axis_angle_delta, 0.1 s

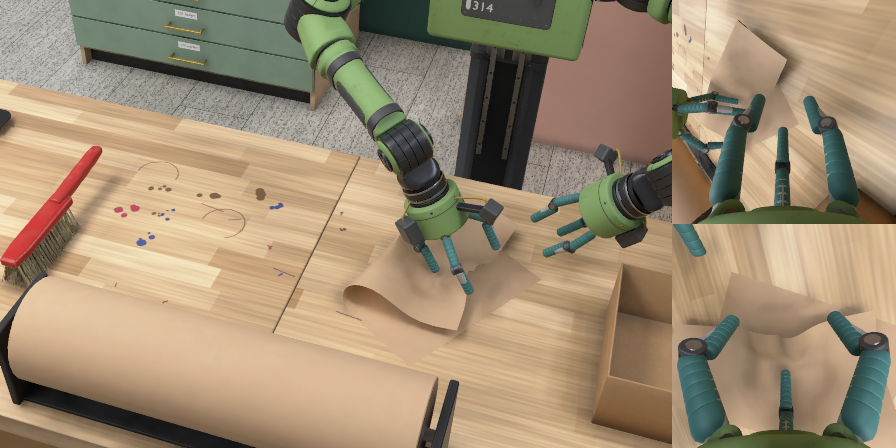R 563 46 35, 4 50 -86, 95 24 18, 102. L 475 155 70, -16 -62 -77, -74 59 -32, 51. Camera 1583 137 1021, -71 -21 -67, -30 95 2

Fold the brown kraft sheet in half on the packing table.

right position: -0.1 -0.2 0.4; rotation: 0.97 -0.25 0.00 4.0
left position: 0.0 0.0 0.0
